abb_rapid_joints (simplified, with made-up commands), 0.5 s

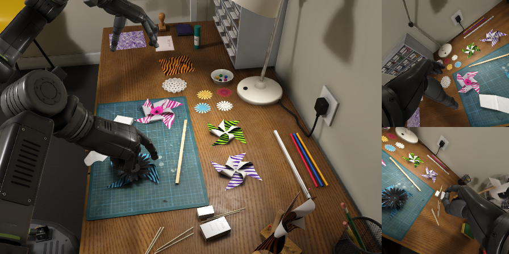R joints 143 51 -80 120 -90 97 -112, 483 -181 957, 0 0 -100, 100 0 0, 0, tips 33 78 95, 29 110 121, 6 40 64, -10 38 59, -22 37 55. L joints 141 50 -79 103 87 -97 52, 548 221 995, 0 0 -100, -100 0 0, 96, tips 15 12 123, 20 -106 124, 4 -93 125, -13 -99 122, -28 -102 103. Torso joints 78. Camera 520 -628 1454, 16 72 -68, 98 -22 0
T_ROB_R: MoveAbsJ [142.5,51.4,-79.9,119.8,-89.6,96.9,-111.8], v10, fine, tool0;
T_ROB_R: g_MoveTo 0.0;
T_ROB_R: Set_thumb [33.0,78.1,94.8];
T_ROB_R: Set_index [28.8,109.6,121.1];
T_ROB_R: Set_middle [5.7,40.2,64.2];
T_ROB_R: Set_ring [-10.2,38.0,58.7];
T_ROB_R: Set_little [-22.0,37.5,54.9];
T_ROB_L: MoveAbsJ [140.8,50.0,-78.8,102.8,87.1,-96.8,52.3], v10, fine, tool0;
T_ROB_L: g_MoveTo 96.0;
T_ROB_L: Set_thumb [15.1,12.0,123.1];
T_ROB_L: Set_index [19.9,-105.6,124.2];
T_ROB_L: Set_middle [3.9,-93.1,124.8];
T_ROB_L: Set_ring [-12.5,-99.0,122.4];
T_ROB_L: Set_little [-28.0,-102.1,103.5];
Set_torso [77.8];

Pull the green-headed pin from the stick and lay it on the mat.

T_ROB_R: Set_thumb [33.1,78.0,94.8];
T_ROB_R: Set_index [28.7,109.8,121.0];
T_ROB_R: Set_middle [5.6,39.8,64.8];
T_ROB_R: Set_ring [-10.2,38.1,58.7];
T_ROB_R: Set_little [-21.6,37.3,54.7];
T_ROB_L: g_MoveTo 71.6;
T_ROB_L: Set_index [15.3,-105.7,123.9];
T_ROB_L: Set_middle [6.0,-43.1,77.1];
T_ROB_L: Set_ring [-9.7,-39.3,70.3];
T_ROB_L: Set_little [-21.2,-37.8,62.7];
